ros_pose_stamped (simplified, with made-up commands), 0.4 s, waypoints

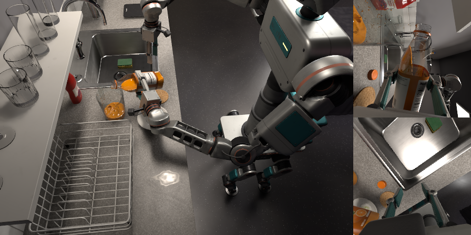R 647 -208 130, 5 1 -100, -40 -91 -3, 60. L 721 -1 162, 34 -94 0, -25 -9 96, 71. Camera 620 825 960, -6 -60 -80, -100 9 0
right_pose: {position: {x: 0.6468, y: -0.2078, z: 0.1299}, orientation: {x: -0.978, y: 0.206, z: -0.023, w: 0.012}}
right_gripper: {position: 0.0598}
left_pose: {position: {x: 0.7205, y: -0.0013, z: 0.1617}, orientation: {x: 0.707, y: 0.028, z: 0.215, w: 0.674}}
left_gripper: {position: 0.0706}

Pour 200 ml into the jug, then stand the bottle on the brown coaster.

right_pose: {position: {x: 0.6463, y: -0.2080, z: 0.1302}, orientation: {x: -0.978, y: 0.206, z: -0.023, w: 0.012}}
left_pose: {position: {x: 0.7254, y: 0.0003, z: 0.1511}, orientation: {x: 0.704, y: -0.068, z: 0.304, w: 0.638}}
left_gripper: {position: 0.0680}
